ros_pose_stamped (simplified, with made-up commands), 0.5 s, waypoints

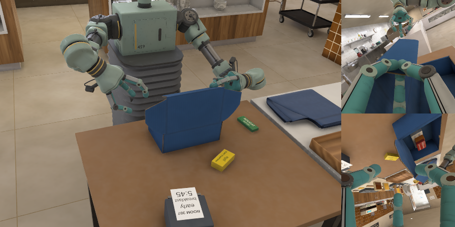R 652 -238 264, 9 67 -74, -51 67 54, 66, tips 0 -41 147, 35 20 147, -36 21 147. L 594 88 223, 23 -96 13, -97 -23 3, 0, tips 0 7 147, 6 -3 146, -11 -2 148. Base. Camera 1517 -486 815, -76 33 -56, 37 93 4
right_pose: {position: {x: 0.6519, y: -0.2376, z: 0.2642}, orientation: {x: -0.229, y: 0.903, z: 0.336, w: 0.137}}
right_gripper: {position: 0.0664}
right_thumb: {thumb_x: 0.0000, thumb_y: -0.0411, thumb_z: 0.1467}
right_index: {index_x: 0.0354, index_y: 0.0205, index_z: 0.1467}
right_middle: {middle_x: -0.0362, middle_y: 0.0206, middle_z: 0.1468}
left_pose: {position: {x: 0.5944, y: 0.0881, z: 0.2235}, orientation: {x: 0.524, y: -0.399, z: 0.585, w: 0.473}}
left_gripper: {position: 0.0004}
left_thumb: {thumb_x: 0.0000, thumb_y: 0.0066, thumb_z: 0.1472}
left_index: {index_x: 0.0061, index_y: -0.0033, index_z: 0.1458}
left_middle: {middle_x: -0.0108, middle_y: -0.0020, middle_z: 0.1476}
base: {forward: 0.0000, left: 0.0000, turn_left: 0.000}

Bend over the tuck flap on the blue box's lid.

right_pose: {position: {x: 0.6487, y: -0.2146, z: 0.2380}, orientation: {x: -0.231, y: 0.902, z: 0.336, w: 0.142}}
right_gripper: {position: 0.0467}
right_thumb: {thumb_x: 0.0000, thumb_y: -0.0308, thumb_z: 0.1457}
right_index: {index_x: 0.0243, index_y: 0.0134, index_z: 0.1448}
right_middle: {middle_x: -0.0245, middle_y: 0.0145, middle_z: 0.1449}
left_pose: {position: {x: 0.5906, y: 0.0931, z: 0.2365}, orientation: {x: 0.603, y: -0.329, z: 0.503, w: 0.525}}
left_gripper: {position: 0.0527}
left_thumb: {thumb_x: 0.0000, thumb_y: 0.0354, thumb_z: 0.1462}
left_index: {index_x: 0.0319, index_y: -0.0187, index_z: 0.1460}
left_middle: {middle_x: -0.0323, middle_y: -0.0183, middle_z: 0.1464}
base: {forward: 0.0000, left: -0.0001, turn_left: 0.000}
